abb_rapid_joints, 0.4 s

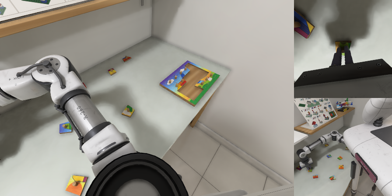R joints -24 102 -95 91 102 -85 104, 439 517 24, 0 0 -100, 16 -99 0, 11. Torso joints 480. Base. Camera 245 -14 506, 62 -11 -77, -18 -98 0
MoveAbsJ [-23.6,102.1,-95.2,90.9,101.9,-84.8,104.1], vmax, fine, tool0;
g_MoveTo 10.7;
Set_torso [479.9];
Set_base [0.0,0.0,0.0];

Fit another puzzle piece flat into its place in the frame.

MoveAbsJ [-21.9,105.0,-93.3,92.0,104.7,-86.4,104.2], vmax, fine, tool0;
g_MoveTo 0.0;
Set_base [-0.2,-0.1,0.0];
